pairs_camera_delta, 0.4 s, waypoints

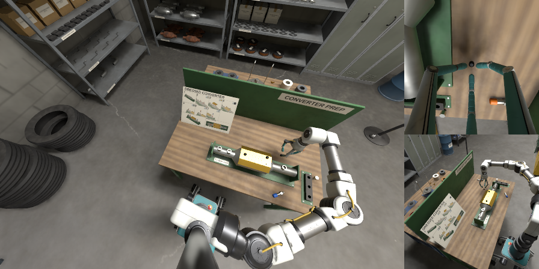R 603 137 984, 1 46 89, 68 -65 33, 27, tips 0 -20 199, 17 10 199, -17 10 200. Base. Camera 993, -1 -46 -89

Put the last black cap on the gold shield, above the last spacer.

position x=+0 y=+19 z=+36 grip=+1 thumb thumb_x=+0 thumb_y=+0 thumb_z=+0 index index_x=+0 index_y=+0 index_z=+0 middle middle_x=+0 middle_y=+0 middle_z=+0 | base forward=+0 left=+0 turn_left=+0.0
